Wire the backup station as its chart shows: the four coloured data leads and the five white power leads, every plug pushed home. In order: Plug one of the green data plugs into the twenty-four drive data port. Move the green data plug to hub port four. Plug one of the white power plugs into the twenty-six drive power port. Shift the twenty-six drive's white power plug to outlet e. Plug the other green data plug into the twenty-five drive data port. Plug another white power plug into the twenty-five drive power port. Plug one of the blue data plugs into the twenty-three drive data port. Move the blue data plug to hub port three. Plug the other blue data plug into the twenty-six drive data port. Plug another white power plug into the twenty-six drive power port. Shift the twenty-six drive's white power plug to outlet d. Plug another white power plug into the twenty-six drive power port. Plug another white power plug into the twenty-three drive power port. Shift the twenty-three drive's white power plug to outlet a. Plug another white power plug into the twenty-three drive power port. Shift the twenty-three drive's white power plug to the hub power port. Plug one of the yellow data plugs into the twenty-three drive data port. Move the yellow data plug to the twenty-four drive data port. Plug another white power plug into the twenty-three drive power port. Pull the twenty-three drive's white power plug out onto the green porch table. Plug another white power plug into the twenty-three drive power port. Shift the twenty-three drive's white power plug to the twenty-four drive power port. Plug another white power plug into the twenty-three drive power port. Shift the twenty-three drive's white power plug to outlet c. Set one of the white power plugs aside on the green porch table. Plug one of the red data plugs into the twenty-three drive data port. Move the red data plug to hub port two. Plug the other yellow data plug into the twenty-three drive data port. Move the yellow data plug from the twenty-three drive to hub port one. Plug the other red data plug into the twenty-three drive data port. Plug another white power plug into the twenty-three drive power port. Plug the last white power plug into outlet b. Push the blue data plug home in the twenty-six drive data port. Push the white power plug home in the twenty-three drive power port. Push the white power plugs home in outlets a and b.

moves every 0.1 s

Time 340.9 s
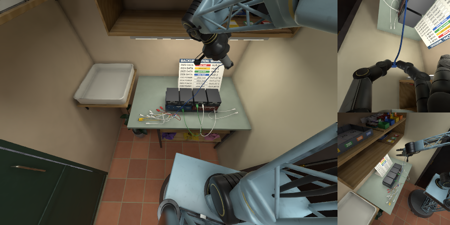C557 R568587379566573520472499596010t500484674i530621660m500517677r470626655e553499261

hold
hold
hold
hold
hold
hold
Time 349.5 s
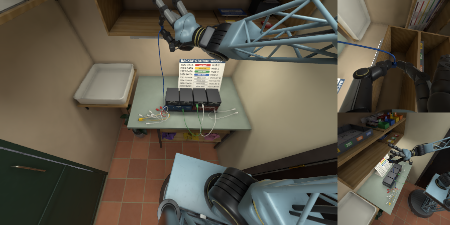C557 R493555395430511571484401500010t500484674i530621660m500517677r470626655e566499244

hold
hold
hold
hold
hold
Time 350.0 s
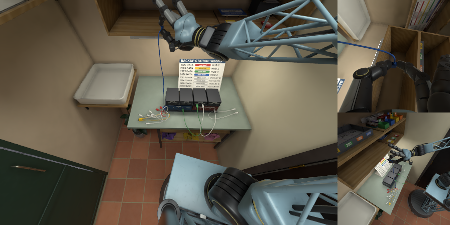C557 R493555395430511571484401500010t500484674i530621660m500517677r470626655e566499244

hold
R497500501500496499500
R495501503501492498500
R493503507501488498500
R492504509500485498500
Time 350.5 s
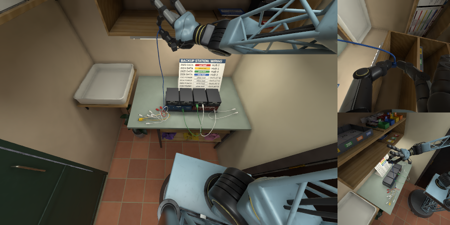C557 R491555396422512562482402496010t500484674i530621660m500517677r470626655e562499249

R491504511500481497500
R489504511500479497500
R486504509499477499500
R483503505498477500500
R482502501498478502500
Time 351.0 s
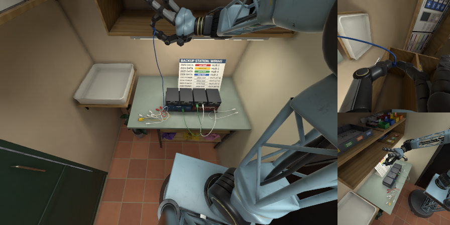C557 R484557399406516529481402490010t500484674i530621660m500517677r470626655e546501270

R482501499498480503500
R485501499498483503500e476513538
R487501499499485503500
R489501500499488503500
R492501501499491503500
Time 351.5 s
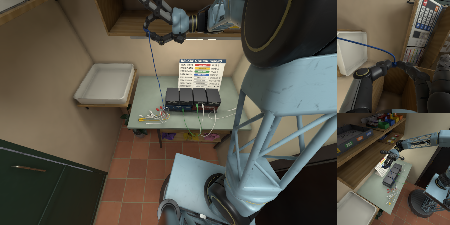C557 R477558398401512504487401488010t500484674i530621660m500517677r470626655e536507288

R497500501499494502500
hold
hold
R500499499
hold
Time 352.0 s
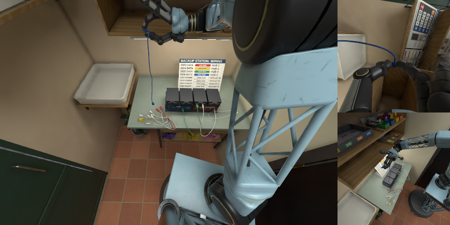C557 R476558398401511500489401489010t500484674i530621660m500517677r470626655e534509292

hold
hold
hold
hold
hold
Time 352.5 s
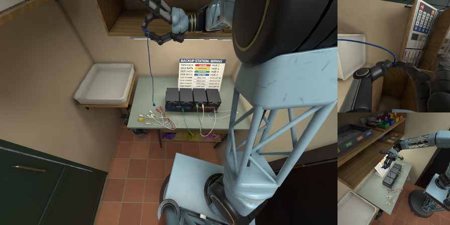C557 R476558398401511500489401489010t500484674i530621660m500517677r470626655e535509292

hold
hold
hold
hold
hold
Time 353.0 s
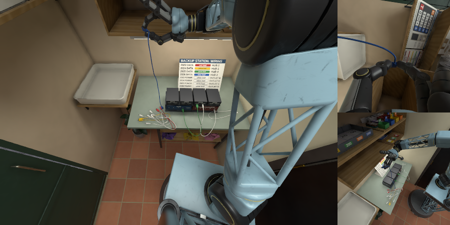C557 R476558398401511500489401489010t500484674i530621660m500517677r470626655e535509292

hold
hold
hold
hold
hold
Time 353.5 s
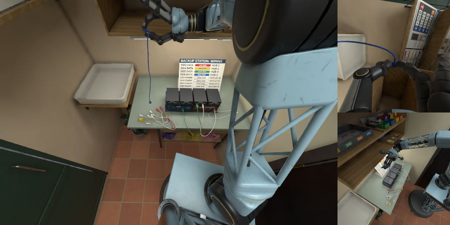C557 R476558398401511500489401489010t500484674i530621660m500517677r470626655e535509292

hold
hold
hold
hold
hold
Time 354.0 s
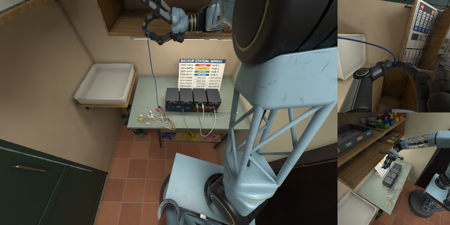C557 R476558398401511500489401489010t500484674i530621660m500517677r470626655e535509292

hold
hold
hold
hold
hold
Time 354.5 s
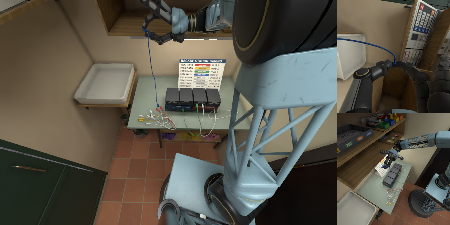C557 R476558398401511500489401489010t500484674i530621660m500517677r470626655e535509292

hold
hold
hold
hold
hold
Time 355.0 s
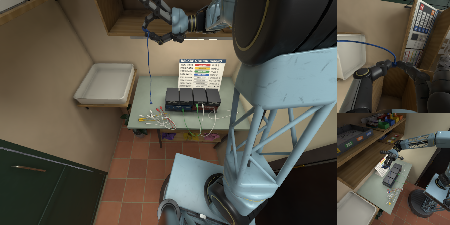C557 R476558398401511500489401489010t500484674i530621660m500517677r470626655e535509292

hold
hold
hold
Re505499499
hold
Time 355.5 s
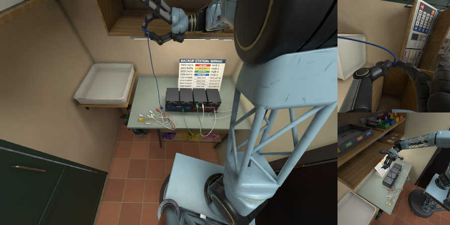C557 R476557398401511500489401489010t500484674i530621660m500517677r470626655e535509291

R501500500e511498499
Re513498499
Re513498499
Re511498499
hold
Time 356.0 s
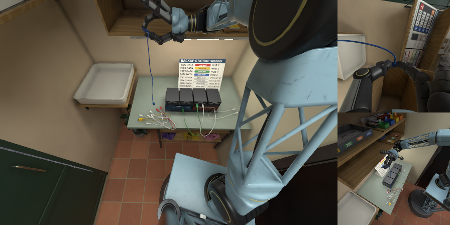C557 R476557399401511500489401489010t500484674i530621660m500517677r470626655e541508292

Re509498499
hold
hold
hold
hold
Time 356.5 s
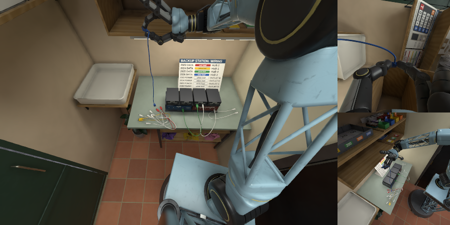C557 R476558398401511500489401489010t500484674i530621660m500517677r470626655e543508292

hold
hold
hold
hold
hold
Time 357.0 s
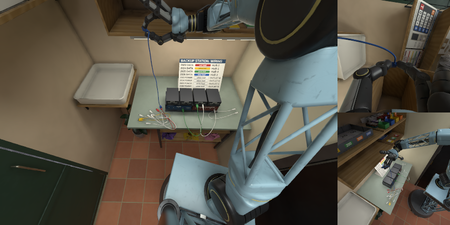C557 R476558398401511500489401489010t500484674i530621660m500517677r470626655e543508292

hold
hold
hold
hold
hold
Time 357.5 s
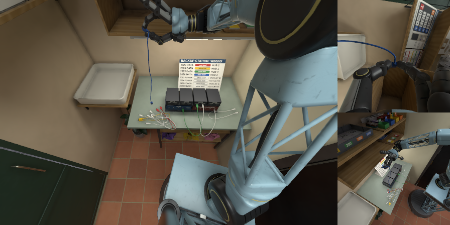C557 R476558398401511500489401489010t500484674i530621660m500517677r470626655e543508292

hold
hold
hold
hold
hold
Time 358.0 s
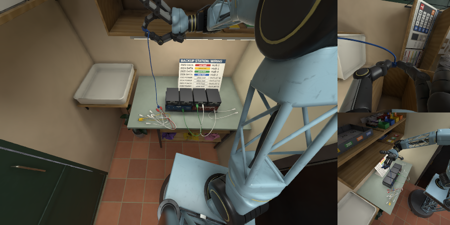C557 R476558398401511500489401489010t500484674i530621660m500517677r470626655e543508292

hold
hold
hold
hold
hold
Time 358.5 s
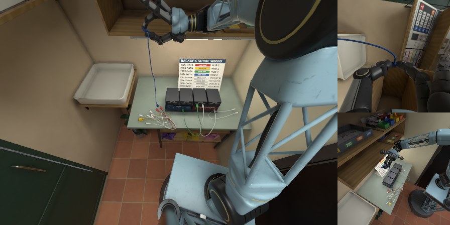C557 R476558398401511500489401489010t500484674i530621660m500517677r470626655e543508292

hold
hold
hold
hold
R500500500
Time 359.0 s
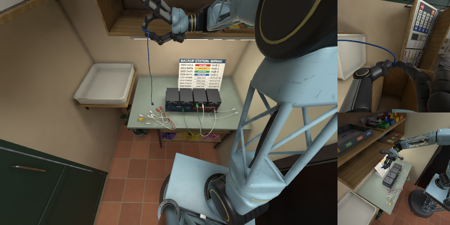C557 R476558398401511500489401489010t500484674i530621660m500517677r470626655e543508292

R497502501501502501500
R493506503501504501500
R488509504501506502500
R484511506501508503500
R482512508502510503500
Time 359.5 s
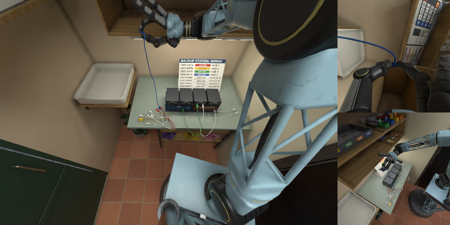C557 R470562401401508509491401488010t500484674i530621660m500517677r470626655e542507291

R480513508502511503500
R479514508501512502500
R479515509500512502500
R479514509500512502500
R479514509500512501500
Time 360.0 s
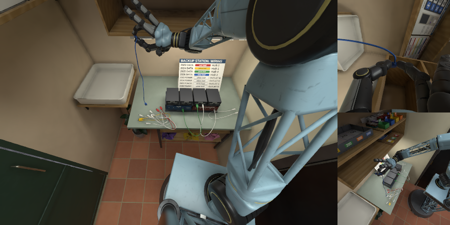C557 R460569406404503529493401488010t500484674i530621660m500517677r470626655e539507289

R479514509500512500500
R479513509500511499500
R479513510499511499500
R479513509498511498500
R480513508498511498500
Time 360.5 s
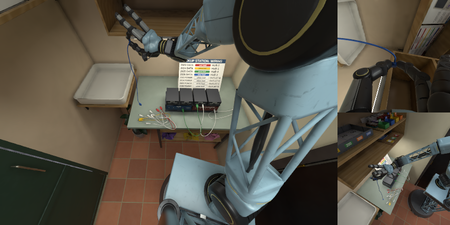C557 R449576412411506545489401492010t500484674i530621660m500517677r470626655e535508288

R482511508499510497500
R485510508499509497500
R486508507499508498500
R489506505499506499500
R491504504499505499500
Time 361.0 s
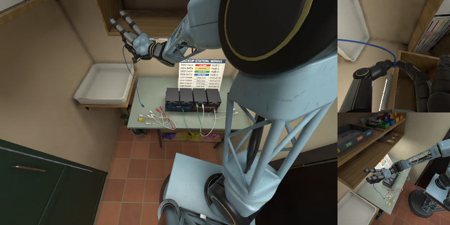C557 R442581416418510556485401496010t500484674i530621660m500517677r470626655e531508288

R496502502
R498500500500501499500
hold
hold
hold
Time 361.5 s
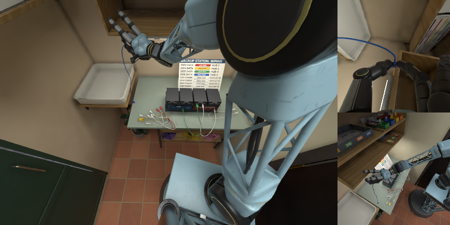C557 R441581416419511558484401496010t500484674i530621660m500517677r470626655e530508287

hold
hold
hold
hold
hold
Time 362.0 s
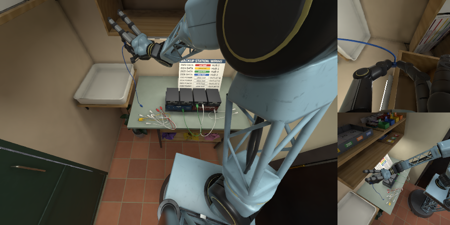C557 R441581416419511558484401496010t500484674i530621660m500517677r470626655e530508287

hold
hold
hold
hold
hold
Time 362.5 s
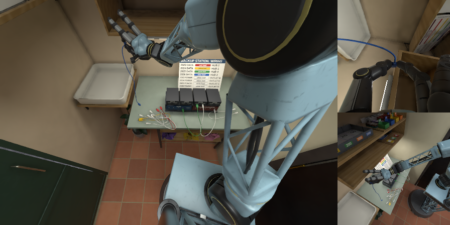C557 R441581416419511558484401496010t500484674i530621660m500517677r470626655e530508287

hold
hold
hold
hold
hold
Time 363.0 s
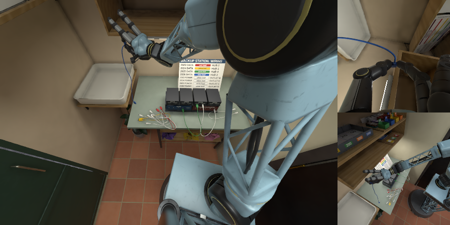C557 R441581416419511558484401496010t500484674i530621660m500517677r470626655e530508287

hold
hold
hold
hold
hold
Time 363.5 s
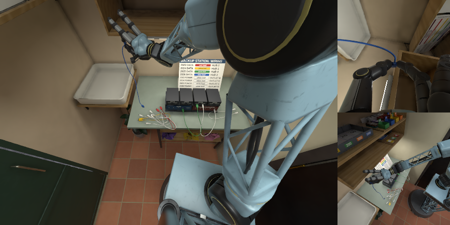C557 R441581416419511558484401496010t500484674i530621660m500517677r470626655e530508287

hold
hold
hold
hold
R501509500
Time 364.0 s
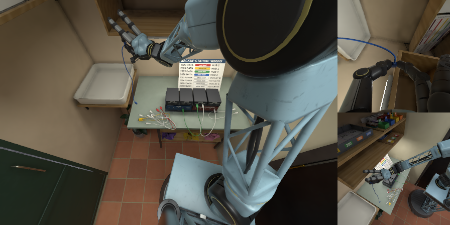C557 R441581416419511558484401496010t500484674i530621660m500517677r470626655e530508287

R503520499
R505531499e488508512
R508537498
R512541496498501496500
R518543496495502493500
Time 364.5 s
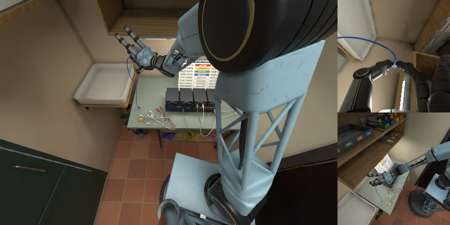C557 R446599415420514558481402498010t500484674i530621660m500517677r470626655e526511292

R523543496491503492500
R525544497489503492500
R526543499487503493500
R527542498486503494500
R528541497486502494500e501504510
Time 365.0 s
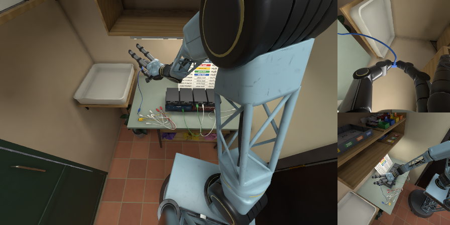C557 R458621414426535557470407519010t500484674i530621660m500517677r470626655e527513297

R529540495486501494500e501504510
R530539493486500494500
R532538491487500494500
R533537487488499493500
R532535484489497492500
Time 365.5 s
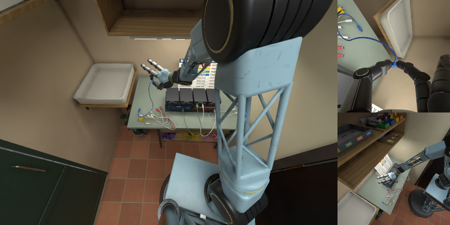C557 R474642408431555547460417539010t500484674i530621660m500517677r470626655e529515303

R532533482491496491500
R532532480493496490500
R531532477496495488500
R530531475498494487500e497500499
R529530473501494485500
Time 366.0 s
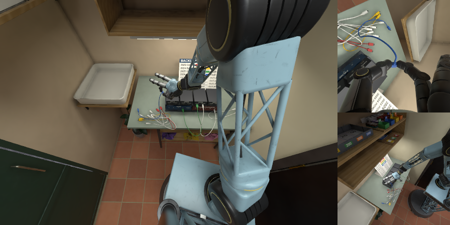C557 R490659397439571536442429541010t500484674i530621660m500517677r470626655e530516305

R529529472503494484500
R528529472505493482500
R526529475506493482500
R521527479507494482500
R517524484508495484500
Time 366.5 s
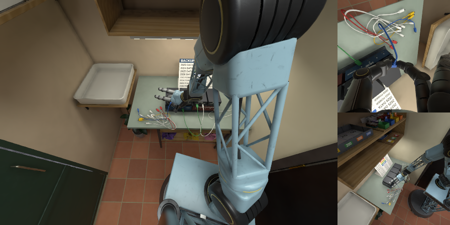C557 R504673385458582539420446526010t500484674i530621660m500517677r470626655e527516303

R514522488508496485500
R513522490508497486500e467509498
R512522492508497485500e458513497
R511521494509497485500e454517498
R511523496510496484500e451522499
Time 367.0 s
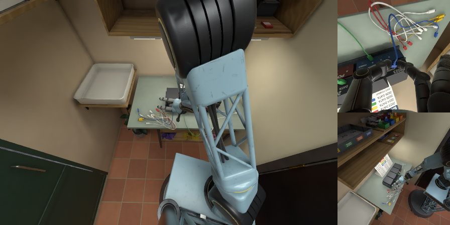C557 R511685381476584549407465514010t500484674i530621660m500517677r470626655e511521303

R511524497511497483500e445529499
R510525499512497483500e438536498
R509525500512497483500e433543496
R510527502512498484500e435550498
R510530505511498486500e446553506
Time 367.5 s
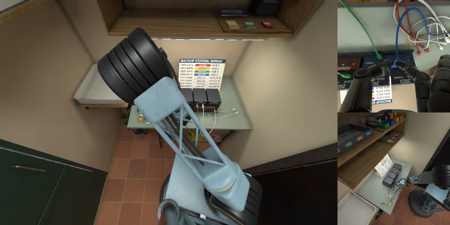C557 R517698381496577563401491504010t500484674i530621660m500517677r470626655e483539303

R510533509509499489500e460551515
R506532513e475543520
R503526516503500498500e487533520
R501518517e495521517
R501511515
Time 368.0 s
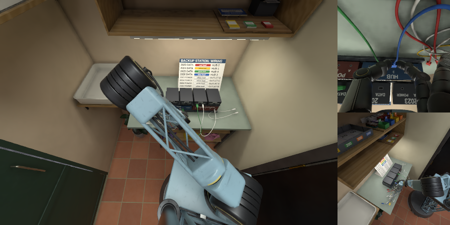C557 R519711388501573568400498503010t500484674i530621660m500517677r470626655e472558312

R500504509500500500500
hold
hold
R500500500
hold
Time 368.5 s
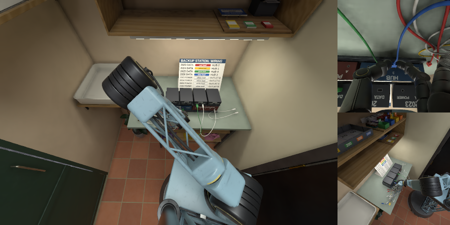C557 R519711390501573568400498503010t500484674i530621660m500517677r470626655e472560314

hold
hold
hold
hold
hold
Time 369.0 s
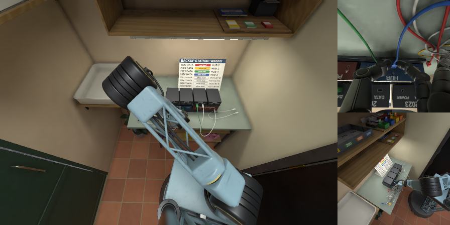C557 R519711390501573568400498503010t500484674i530621660m500517677r470626655e472560314

hold
R500499504
R500498507
R500498508
R500499505
R500500505
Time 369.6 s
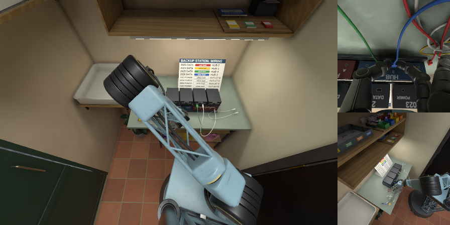C557 R519711392501573568400498503010t500484674i530621660m500517677r470626655e473559315

R500500506
hold
hold
hold
hold
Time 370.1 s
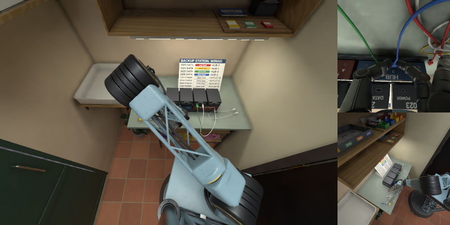C557 R519711393501573568400498503010t500484674i530621660m500517677r470626655e474559315

hold
R500500504
R500500505
R500500507
R500500509
R501500510
R501500511
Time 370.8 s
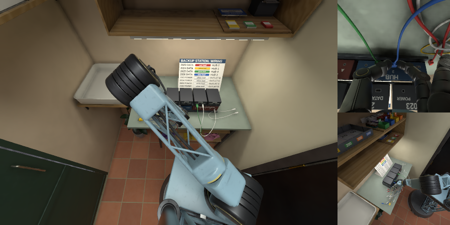C557 R519711394501574568400499503010t500484674i530621660m500517677r470626655e474559316

R500500512
R500500514
R501500512
hold
hold
